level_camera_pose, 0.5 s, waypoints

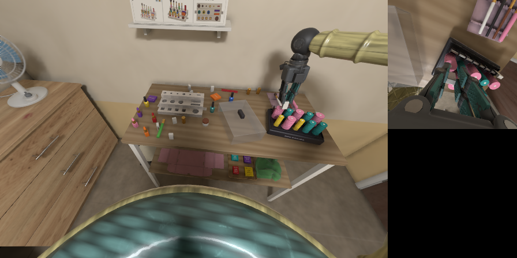R 439 420 541, 11 98 -19, 99 -12 -7, 21. Camera 582, 0 77 64, 100 0 0
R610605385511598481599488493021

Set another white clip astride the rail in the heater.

R647608390514596477594480474012
